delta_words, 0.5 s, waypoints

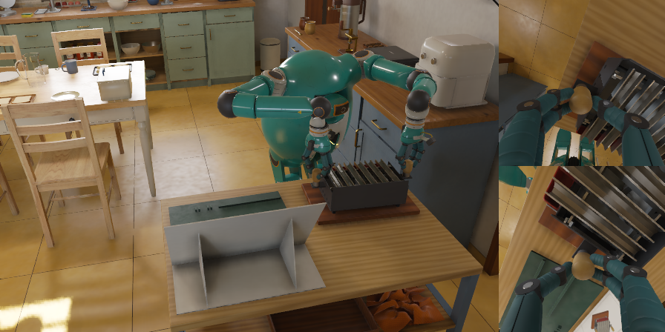R 207 790 1292, 0 100 0, 72 0 -69, 22, tips 0 -20 145, 12 19 146, -12 19 146. L 530 791 1337, 1 100 1, -85 1 -53, 21, tips 0 20 145, 12 -19 146, -12 -18 146. Base. Camera 940, -1 51 86, 100 3 0

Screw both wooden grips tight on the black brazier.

R right 3 cw 63 close 14t500526488i500481493m500481492 L right 1 cw 62 close 15t500475489i500521492m500520492 B500500500
